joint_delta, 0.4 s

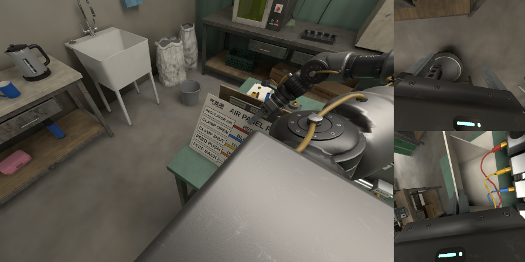R joints 71 116 -98 112 -41 29 94, 254 -560 240, 38 48 -79, 6 -87 -50, 3. L joints 49 102 -82 144 -66 -23 27, 182 501 186, 1 7 -100, 98 -19 0, 110. Torso joints 873. Base. Head -48 50. Camera 101 -57 745, 43 -48 -77, -74 -67 0

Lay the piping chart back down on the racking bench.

R499521487511511503485498 L500501500502500499501500 B500500500 E501500
